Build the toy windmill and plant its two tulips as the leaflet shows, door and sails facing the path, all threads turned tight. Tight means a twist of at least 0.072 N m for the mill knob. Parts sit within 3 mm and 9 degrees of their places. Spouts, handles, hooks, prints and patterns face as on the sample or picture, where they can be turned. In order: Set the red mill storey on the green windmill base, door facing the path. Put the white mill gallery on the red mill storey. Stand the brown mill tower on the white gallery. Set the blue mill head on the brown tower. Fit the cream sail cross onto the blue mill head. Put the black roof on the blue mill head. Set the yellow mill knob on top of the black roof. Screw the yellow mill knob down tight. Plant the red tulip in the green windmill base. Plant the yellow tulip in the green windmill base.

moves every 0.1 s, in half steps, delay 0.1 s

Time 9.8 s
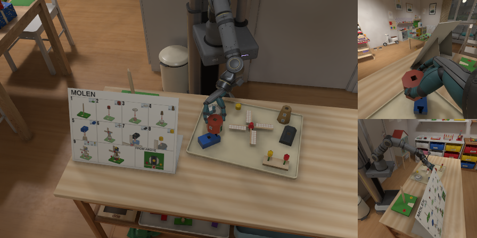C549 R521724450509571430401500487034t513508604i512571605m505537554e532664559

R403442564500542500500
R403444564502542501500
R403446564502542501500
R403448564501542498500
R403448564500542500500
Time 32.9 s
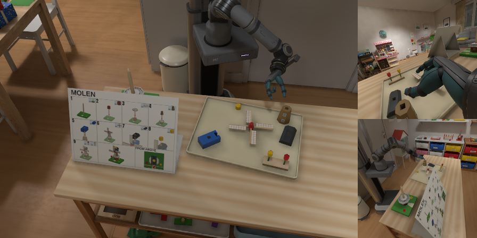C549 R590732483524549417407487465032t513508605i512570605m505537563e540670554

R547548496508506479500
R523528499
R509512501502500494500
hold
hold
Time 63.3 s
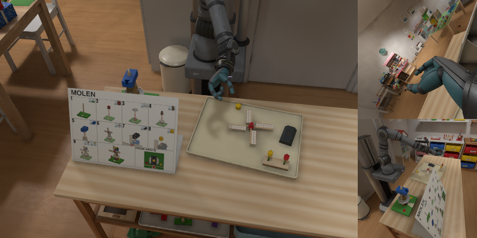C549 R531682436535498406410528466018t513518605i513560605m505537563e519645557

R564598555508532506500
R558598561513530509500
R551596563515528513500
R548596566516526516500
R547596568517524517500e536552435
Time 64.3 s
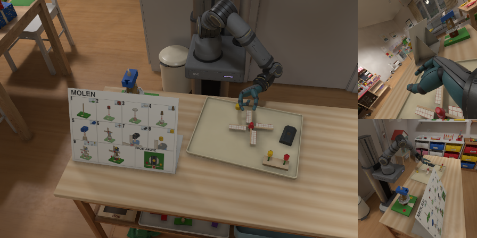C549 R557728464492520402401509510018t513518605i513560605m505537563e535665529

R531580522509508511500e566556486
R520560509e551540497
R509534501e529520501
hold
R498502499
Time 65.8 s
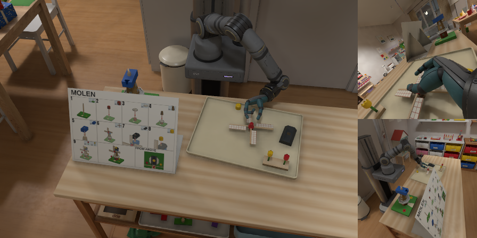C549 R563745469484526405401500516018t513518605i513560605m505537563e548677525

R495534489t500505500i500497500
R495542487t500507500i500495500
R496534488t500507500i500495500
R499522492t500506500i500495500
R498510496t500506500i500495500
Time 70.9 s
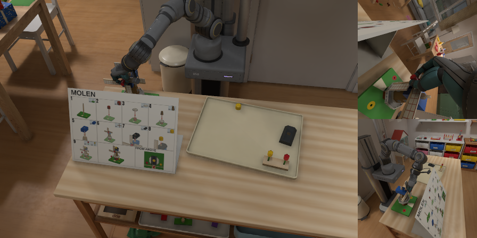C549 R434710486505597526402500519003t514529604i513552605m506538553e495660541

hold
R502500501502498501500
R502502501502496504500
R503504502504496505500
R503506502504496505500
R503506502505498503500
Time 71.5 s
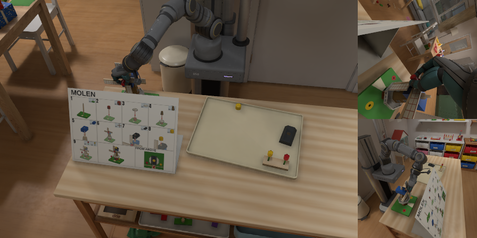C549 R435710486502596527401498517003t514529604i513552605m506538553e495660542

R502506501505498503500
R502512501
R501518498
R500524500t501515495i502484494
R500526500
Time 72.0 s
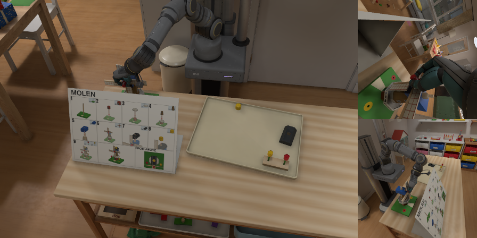C549 R435713487500595530401495516003t514529604i513552605m506538553e496659541

R500526500
R500524500t501511497i502488496
R500516500t501504499i501496499
Rt500499500i500501500
Ri500501500
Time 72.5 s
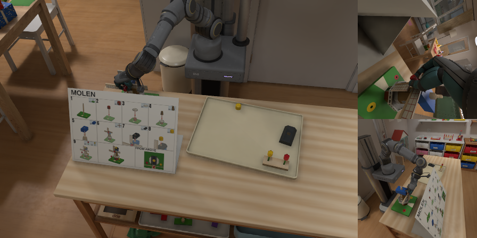C549 R435718487500595530401495516004t514528605i513552605m506538553e495660541

R500500500t500499500i500502500
Rt500498500i500502500
Rt500494500i500505500m500500501
Ri500504500m500499505
Ri500502500m500498506
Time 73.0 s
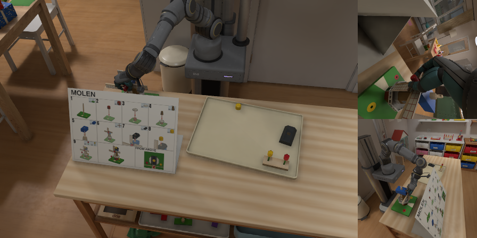C549 R435718487500595530401495516011t514524605i513557605m506538553e495660541

Rt499497500m500499506
Rm500500505
hold
hold
R500488497
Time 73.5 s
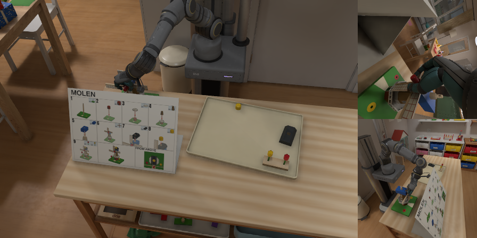C549 R435718487500595530401495515015t513520605i513558605m506536561e495660541

R500474493500498500500
R505456479499496502500
R513442468497490500500
R528426451496478499500
R545414441493466500500t500498500i500503500
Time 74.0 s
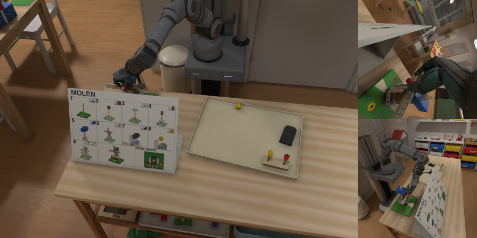C549 R436710482499596529401495511015t513520605i513558605m506537562e496660540

R563414429493460500500t500492500i500508500
R574422427491456499500t500487500i500513500
R582440426491456499500t500485500i500515500
R584454430490454497500i500510500
R586468434491456496500
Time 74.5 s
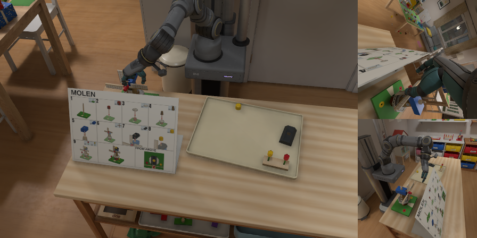C549 R452693466491597521402495479036t513506605i513573606m506537562e501658540

R588476438491456496500
R591482442492456497500
R593488446493454495500
R594494451492454494500
R593500456493454493500
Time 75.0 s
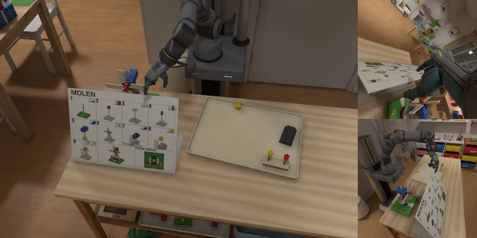C549 R472688452488599511416496446041t513503605i513576606m506537562e506656540

R592504460493456493500
R592508465493456493500
R588512469494456491500
R585514474494458491500
R578518480496466492500
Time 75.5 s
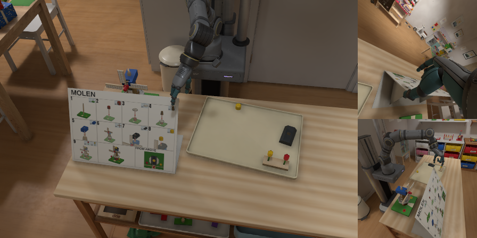C549 R494690443492600502440497420041t513503605i513576606m506537562e508653542

R574522482493474495500
R573534466486480495500
R570544447476480495500
R558550429467478494500
R547550420463476493500
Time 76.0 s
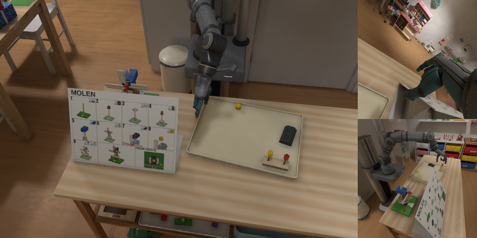C549 R511697434496599490457489411041t513503605i513576606m506537562e510654542

R541546419461474492500
R537542421461474492500
R539538427463472493500
R544534435466470493500
R554532445467466494500
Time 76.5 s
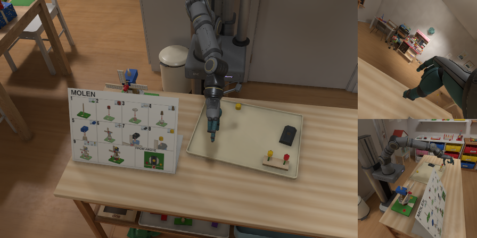C549 R521707415506592462474465410041t513503605i513576606m506537562e509659534

R561528452472464495500
R571528462476460495500e548526468
R579526472481458496500e554526469
R588522484483456496500
R591522493488456496500
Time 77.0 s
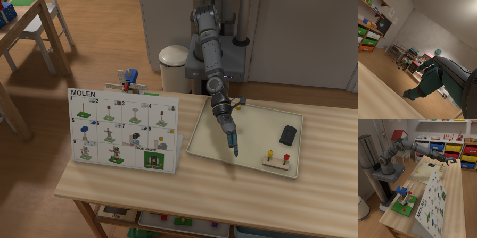C549 R538714406523583450500448414041t513503605i513576606m506537562e517666527

R594524506493454500500
R596528517497454500500
R598530528502454501500
R595532536505456503500
R592534546511456505500
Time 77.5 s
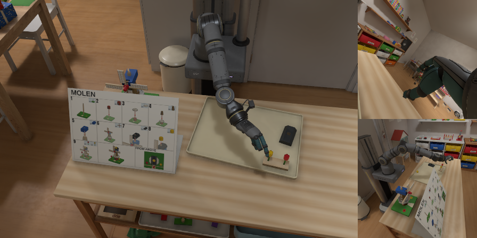C549 R563721410541582460533446422041t513503605i513576606m506537562e522673521

R588536553514456508500
R583540559516458509500
R578540566517460510500
R572540571521462512500
R565542574524462515500
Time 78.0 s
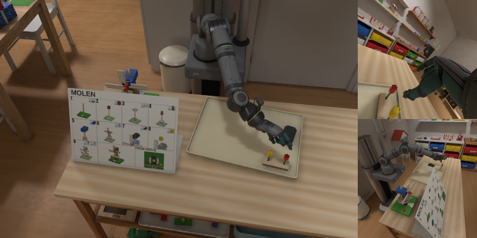C549 R581729422544588482558457431041t513503605i513576606m506537562e528676520

R559544576524464517500
R552544579526466519500
R546546580527468521500
R540548578527470521500
R533550575527474521500
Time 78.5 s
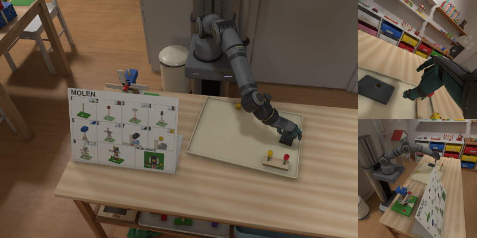C549 R594740441532594512580480443041t513503605i513576606m506537562e536678520

R527552569525476520500
R521550554520482517500
R516544536512488511500
R507528517505494506500
R501512506
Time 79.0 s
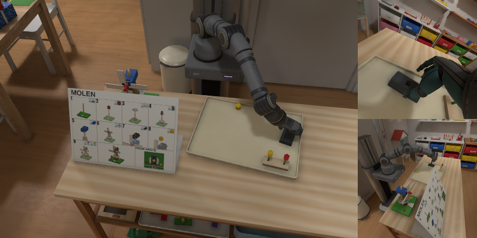C549 R599752454516594530589499455041t513503605i513576606m506537562e543684520

R499502502
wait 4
R497498500
hold
hold
R496516502
R495534504t500502500i500498500e507514497
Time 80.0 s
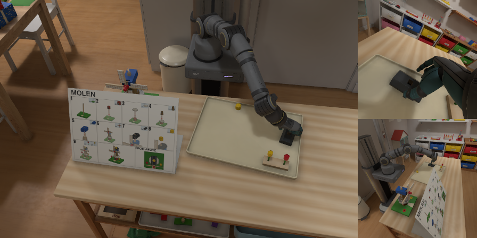C549 R599753455515594530589500455041t513503605i513576606m506537562e543684520

R497542505t500504500i500496500
R500536503t500504500i500496500
R499522502t500504500i500496500
Rt500503500i500496500
Rt500504500i500496500
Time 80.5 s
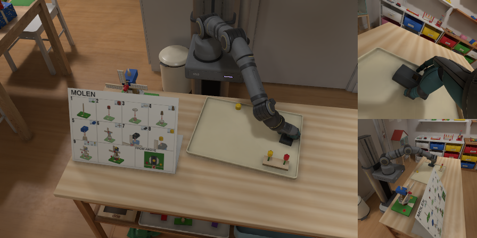C549 R599760455515594530589500455036t513506605i513571605m506537562e544687519

Ri500495500
Rt500504500
Rt499504500i500495500
Rt499501500i500499500
Rt499507500i500494500
Rt500514499i501488498m500500497
Rt500518498i501483497
hold
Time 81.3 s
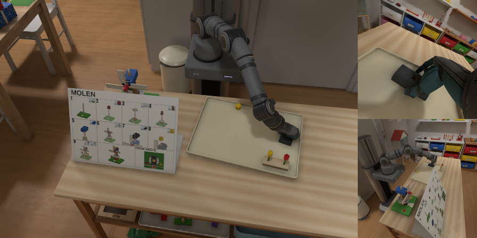C549 R599760455515594530589500455031t514508605i513566605m506537560e544687519

Rt500519497i501484497m500500497
hold
R498500499i502484497m500500497
R497484500500502500500
R496464499500504500500m500500498
R486438500500512500500
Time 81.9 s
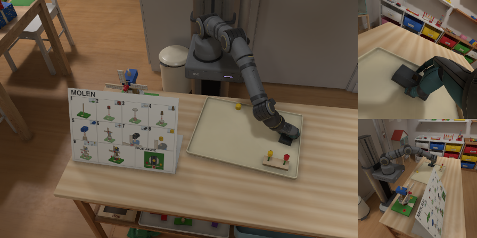C549 R599759455515594530589500455030t513509604i513566605m506537556e544685520

R471424499500522500500t501518498m500500498
R457416499501534498500
R445416498501542498500
R434416500500544500500m500501499
R426416501500544500500
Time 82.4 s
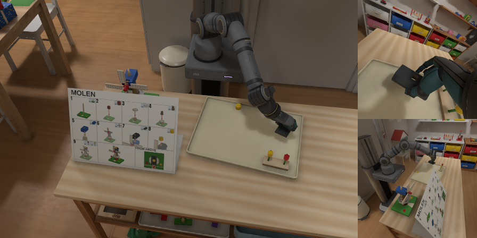C549 R592743455521594527579500438030t513509604i513566605m506537553e540671526

R417416502500544500500
R412418503502544501500
R408422506502544501500
R404424508500544500500
R400426510500546500500
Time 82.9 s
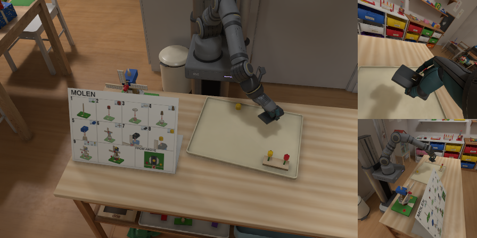C549 R572723455530594517549500413030t513509605i513566605m506538553e532652543

R397426510500546500500
R397430513502544501500
R395432513502544501500
R392434517502544501500
R391436518500544500500
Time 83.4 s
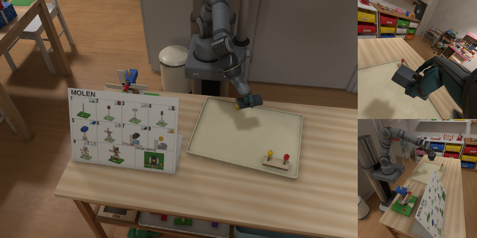C549 R551708458534594506518500402030t513509605i513566605m506538553e528645556

R392440521500544500500
R392444524500546500500
R391446526502546501500
R390448527502546501500
R390450530502544501500t502518497
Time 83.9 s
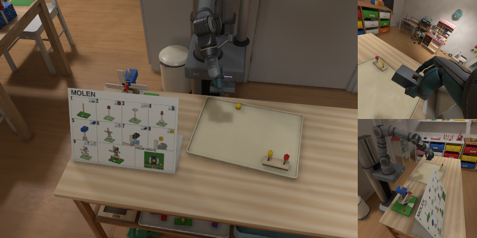C549 R526695462534594494482500402030t513509605i513566605m506538553e522642569

R391454533500544500500
R391456536500544500500
R393460537500546500500
R393464539502546501500
R394468542502546501500
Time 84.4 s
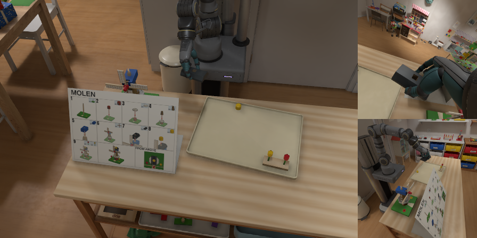C549 R501684470530594482449500414030t513510604i513566605m506538553e519641578

R393472544502544501500
R394474545500544500500e493500520
R396480549500544500500
R398486553502546501500
R402494555500546503500
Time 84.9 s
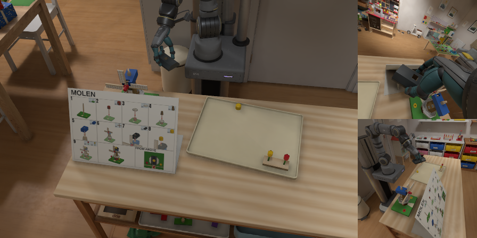C549 R477678480522594473422501438030t514510604i513566605m506538553e518641582

R403500556500546503500
R407510559500544500500
R411520559500544500500
R418532557500546500500
R426544553502546501500
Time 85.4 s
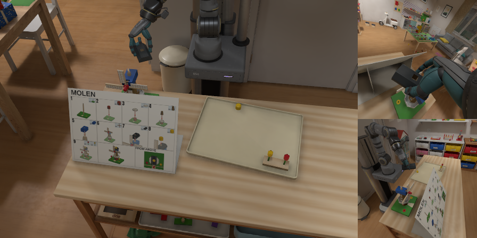C549 R454678494511594467405500469030t514510604i513566605m506538553e518641584

R438556546502546501500
R449566537502544501500
R460572525500542500500
R471574514500538500500
R479566502500530500500
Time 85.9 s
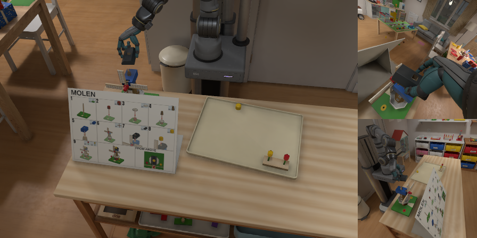C549 R440691504499594466400500505030t514510604i513566605m506538553e519641580

R488554496502520501500
R493534495
hold
hold
hold
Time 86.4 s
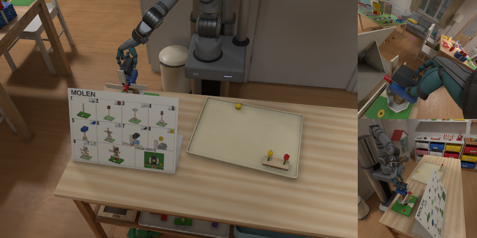C549 R437702504493594467402500519030t514510604i513566605m506538553e518641574

hold
hold
hold
R501500498
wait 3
R498500499
hold
hold
R498504499
R498510499500498500500
R498516499
